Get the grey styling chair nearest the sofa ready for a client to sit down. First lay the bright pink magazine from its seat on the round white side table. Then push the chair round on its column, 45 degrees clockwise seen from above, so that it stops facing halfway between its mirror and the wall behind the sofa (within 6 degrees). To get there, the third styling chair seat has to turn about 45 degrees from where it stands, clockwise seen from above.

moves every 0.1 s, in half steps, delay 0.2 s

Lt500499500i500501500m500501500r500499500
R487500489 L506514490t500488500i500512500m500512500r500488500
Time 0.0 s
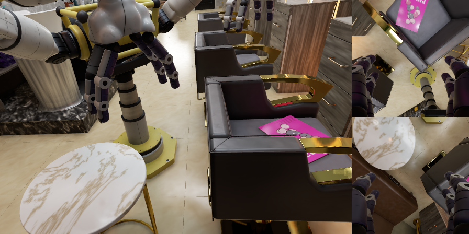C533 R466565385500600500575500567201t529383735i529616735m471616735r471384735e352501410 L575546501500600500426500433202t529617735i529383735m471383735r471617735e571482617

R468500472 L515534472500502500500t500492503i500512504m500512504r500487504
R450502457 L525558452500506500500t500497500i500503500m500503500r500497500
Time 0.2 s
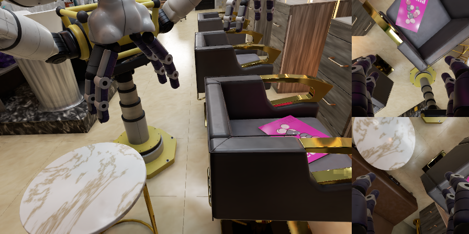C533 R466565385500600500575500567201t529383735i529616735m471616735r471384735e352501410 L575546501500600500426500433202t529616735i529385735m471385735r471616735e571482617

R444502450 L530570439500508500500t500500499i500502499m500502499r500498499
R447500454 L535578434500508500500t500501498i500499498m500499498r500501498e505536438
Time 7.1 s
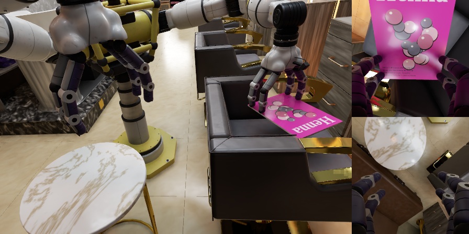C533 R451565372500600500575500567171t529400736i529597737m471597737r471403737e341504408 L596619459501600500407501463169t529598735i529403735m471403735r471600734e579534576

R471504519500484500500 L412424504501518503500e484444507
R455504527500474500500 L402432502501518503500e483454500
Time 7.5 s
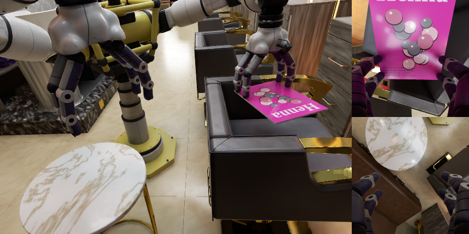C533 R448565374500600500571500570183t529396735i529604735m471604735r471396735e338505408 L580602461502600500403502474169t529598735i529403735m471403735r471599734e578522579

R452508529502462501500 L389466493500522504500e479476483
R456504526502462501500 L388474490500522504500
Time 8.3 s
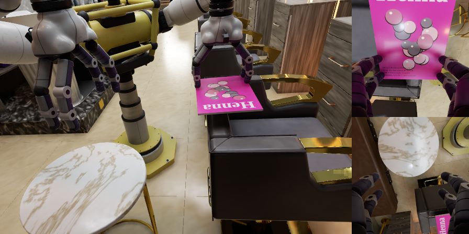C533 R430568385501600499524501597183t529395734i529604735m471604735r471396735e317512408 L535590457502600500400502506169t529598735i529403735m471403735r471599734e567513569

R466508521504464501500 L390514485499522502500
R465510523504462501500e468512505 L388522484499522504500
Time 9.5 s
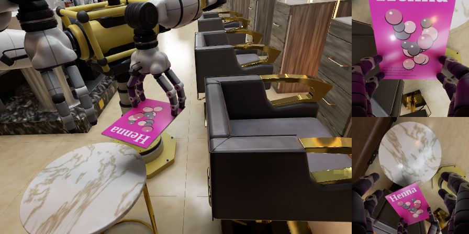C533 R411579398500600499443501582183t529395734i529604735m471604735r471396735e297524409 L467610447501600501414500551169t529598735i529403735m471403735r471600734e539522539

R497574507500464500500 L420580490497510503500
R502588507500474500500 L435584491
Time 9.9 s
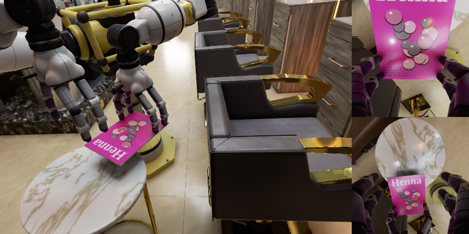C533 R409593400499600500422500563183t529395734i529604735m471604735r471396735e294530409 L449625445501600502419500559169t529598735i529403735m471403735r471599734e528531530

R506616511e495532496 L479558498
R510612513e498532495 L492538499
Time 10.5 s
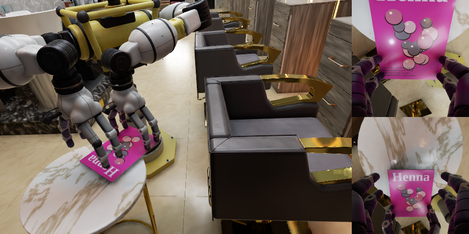C533 R411626403499600500419499558184t529395734i529605735m471605735r471395735e295539406 L441643443501600501420501560169t529598735i529403735m471403735r471599734e522540526

R502522505
hold
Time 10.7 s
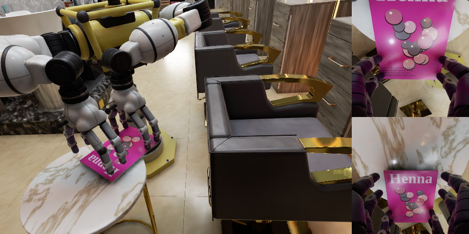C533 R412632404499600500419499558183t529395734i529605735m471605735r471396735e296542406 L441642443501600500420501560169t529598735i529403735m471403735r471599734e522540526

hold
hold
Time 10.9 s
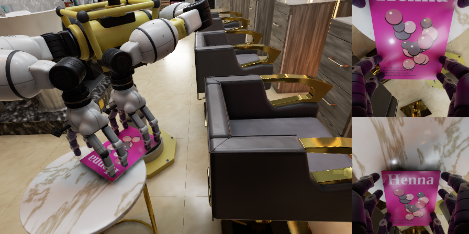C533 R413637405499600500419499559183t529395734i529605735m471605735r471396735e296543405 L441642443501600500420500560169t529598735i529403735m471403735r471599734e522540526

R500508500 L500502500
R500516500 L500506500
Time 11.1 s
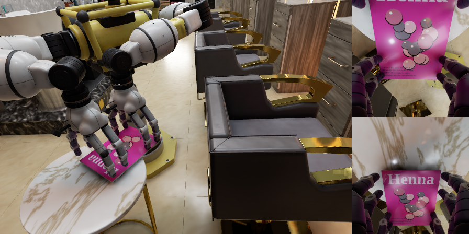C533 R413637405500600500419500559183t529395734i529605735m471605735r471396735e295543406 L441642443501600500420500560169t529598735i529403735m471403735r471599734e522540526

R498520499 L500508500
R498516499 L500506500
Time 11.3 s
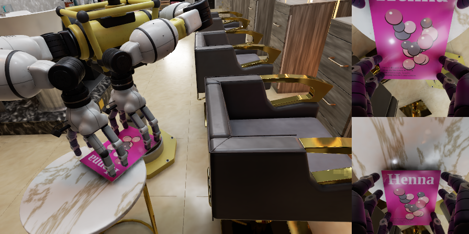C533 R413637405500600500419500559184t529395734i529605735m471605735r471396735e295543406 L441643443501600500420500560169t529598735i529403735m471403735r471599734e522540526

R500512500 L500502500
R500512500 L498502499
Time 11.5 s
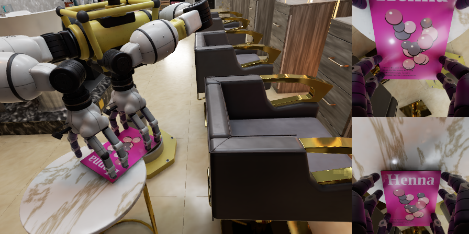C533 R413640405500600500419500559183t529395734i529605735m471605735r471396735e295544405 L441644443501600500420500560169t529598735i529403735m471403735r471599734e522541526

R500510500 L500502500
R500506500 L500502500
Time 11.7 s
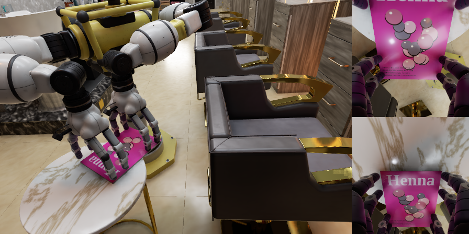C533 R413641405500600500419500559184t529395734i529605735m471605735r471396735e295544405 L441644443501600500420500560169t529598735i529403735m471403735r471599734e522541526

R500504500
hold
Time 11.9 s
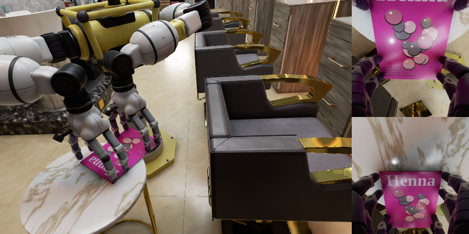C533 R413642405500600500419500559183t529395734i529605735m471605735r471396735e295545405 L441645443500600500420500559169t529598735i529403735m471403735r471599734e523541526

R500502500 L500500500
hold
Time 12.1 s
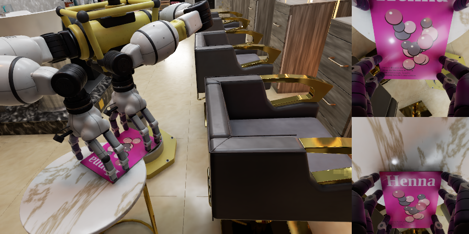C533 R413642405500600500419500559184t529395734i529605735m471605735r471396735e295545405 L441645443500600499420500560169t529598735i529403735m471403735r471599734e523541526

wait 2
R499500502
R499502502500502500500
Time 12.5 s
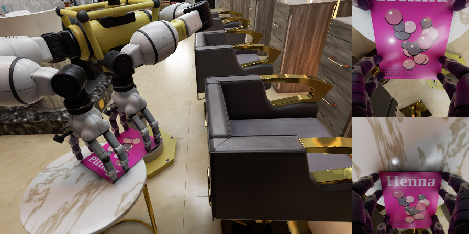C533 R413643405500600500419500559183t529395734i529605735m471605735r471396735e295545405 L441645443500600499420500560169t529598735i529403735m471403735r471599734e523541526

R500506500
R500510500
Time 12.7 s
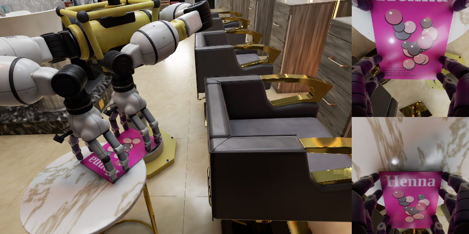C533 R413643405500600500419500559184t529395734i529605735m471605735r471396735e295545405 L441645443500600499420500560169t529598735i529403735m471403735r471599734e523541526

R500512500
R500512500
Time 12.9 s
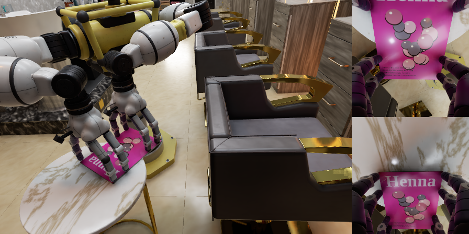C533 R413644405500600500420500560184t529395734i529605735m471605735r471396735e295545405 L441645443500600499420500560169t529598735i529403735m471403735r471599734e523541526

R500512500
R500500500 L500498500499500502500
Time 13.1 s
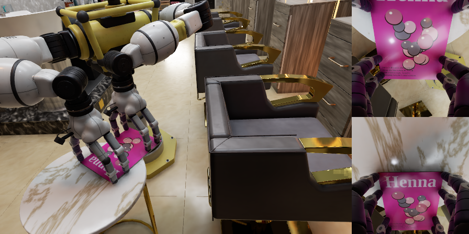C533 R413645405500600500420500560184t529395734i529605735m471605735r471395735e295546405 L441645443500600499420500560169t529598735i529403735m471403735r471599734e523541526

hold
hold
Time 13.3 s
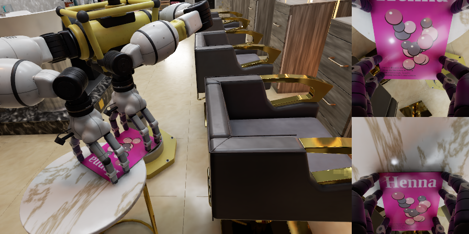C533 R413645405500600500420500560184t529395734i529605734m471605734r471395735e296546405 L441645443500600499420500560169t529598735i529403735m471403735r471599734e523541526

hold
hold
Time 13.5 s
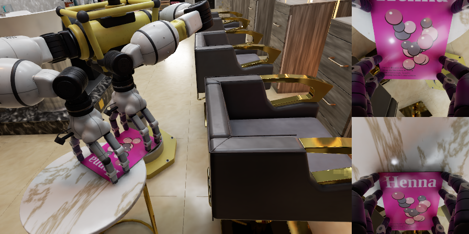C533 R413645405500600500420500560184t529395734i529605734m471605734r471395735e296546405 L441645443500600499420500560169t529598735i529403735m471403735r471599734e523541526

hold
R498504499
R498506499
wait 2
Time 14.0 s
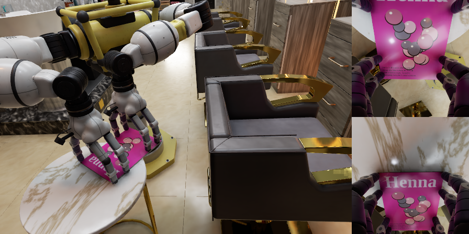C533 R413645405500600500420500560184t529395734i529605734m471605734r471395735e295546405 L441645443500600499420500560169t529598735i529403735m471403735r471599734e523541526

Rt500508500i500495500m500495500r500505500
hold
Rt500506500i500494500m500494500r500506500
Ri500494500m500494500r500506500
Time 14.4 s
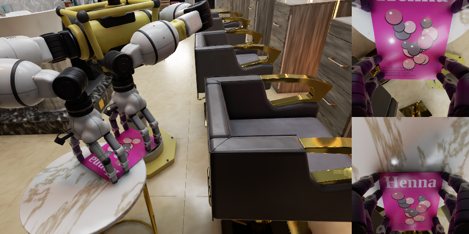C533 R413645405500600500420500560179t529399734i529603734m471603734r471397734e295546405 L441645443500600499420500560169t529598735i529403735m471403735r471599734e523541526

Ri500493500m500494500r500506500
Ri500493501m500493501r500506501
Rt500503501i500498501m500498501r500507501
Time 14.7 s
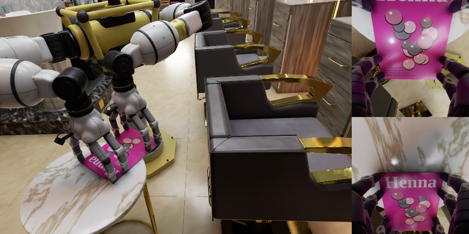C533 R412645405500600500420500560173t529401734i529600734m471600734r471401734e295546405 L441645443500600499420500560169t529598735i529403735m471403735r471599734e523541526

Rt500504501r500502501
hold
Rt500504500
hold
Rt500503500r500501500
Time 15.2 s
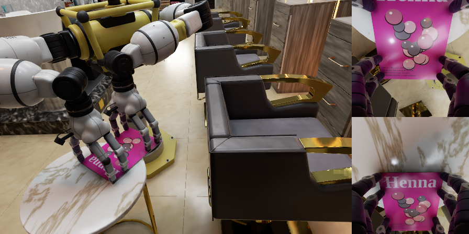C533 R412645405500600500420500560171t529403735i529600734m471600734r471403734e295546405 L441645443500600499420500560169t529598735i529403735m471403735r471599734e523541526

Rt500504501i500490502m500490502r500509501
Rt500517502i500471503m500471503r500528502
Rt500529502i500452502m500452502r500546501
Rt500534501i500446501m500446501r500553500
hold
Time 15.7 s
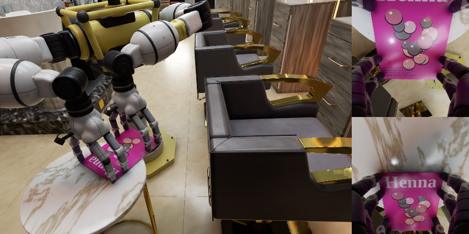C533 R412645405500600500420500560169t529404735i529599734m471599734r471402734e295546405 L441645443500600499420500559169t529598735i529403735m471403735r471599734e523541526

hold
L500500500500500500500t500471502i500546501m500547501r500451502
Lt500487502i500524503m500525503r500473504
Lt500503500i500500501m500500501r500498502
Lt500509499i500491500m500491500r500507500
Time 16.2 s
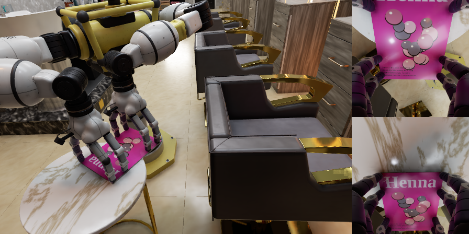C533 R412645405500600500420500560169t529404735i529599734m471599734r471403734e295546405 L441645443500600500420500559169t529598735i529403735m471403735r471599734e523541526

Lt500510499i500489499m500489499r500508500
Lt500509498i500488498m500489498r500509499
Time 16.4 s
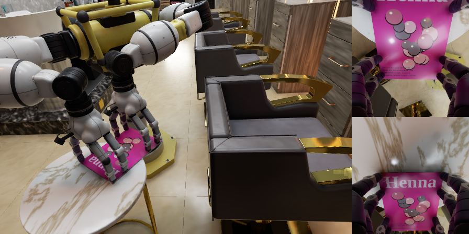C533 R412645405500600500420500559169t529404735i529599734m471599734r471403734e295546405 L441645443500600499420500559169t529598735i529403735m471403735r471600734e523541526

Lt500502499i500497499m500496499r500505499
Lt500499500m500500501
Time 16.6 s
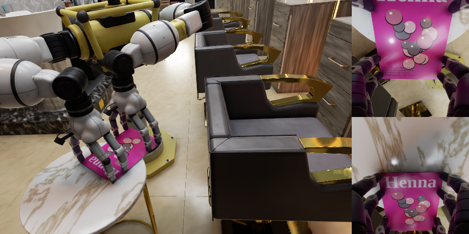C533 R412645405500600500420500560169t529404735i529599734m471599734r471403734e295546405 L441645443500600499420500559184t529605735i529396735m471396735r471604735e523541526

Lm500502501
Li500501500r500499500
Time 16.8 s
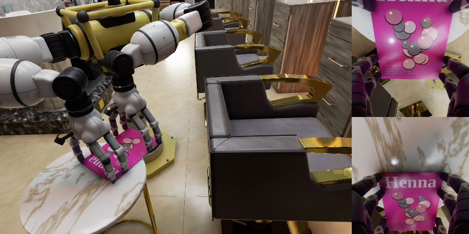C533 R412645405500600500420500559169t529404735i529599734m471599734r471403734e295546405 L441645443500600499420500559191t529608734i529392734m471392734r471607735e523541526

Lr500498500
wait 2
L507474505500496500500t500510500i500489500m500490499r500509500
